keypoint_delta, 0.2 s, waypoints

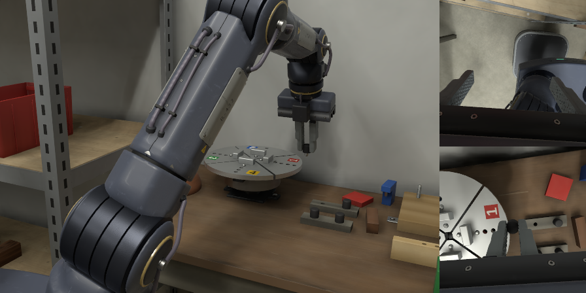R 194 281 977, 12 97 22, 89 0 -46, 16. L -509 163 839, 0 100 0, 94 0 -33, 110. Base. Camera 414, 0 28 96, 100 -1 0

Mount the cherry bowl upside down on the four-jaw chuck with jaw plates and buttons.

R470495543515500492486500506 L500500500500500501500500501 B500500500
